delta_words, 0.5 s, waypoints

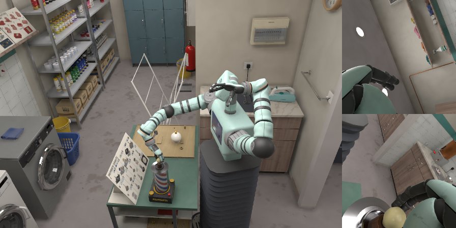R -139 1165 1189, 0 100 0, 63 0 -78, 33, tips 13 17 105, 20 62 105, 6 62 106. L 179 629 1016, -70 21 -68, 69 44 -57, 81, tips 13 10 103, 18 -89 104, 3 -90 105. Base. Camera 2340, -3 57 82, 100 6 0

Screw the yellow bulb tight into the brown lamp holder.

R right 1 up 1 near 1 ccw 27 open 1t500500500i500500500m500500500 L right 1 near 2 tipaway 0t500500500i500500500 B500500500
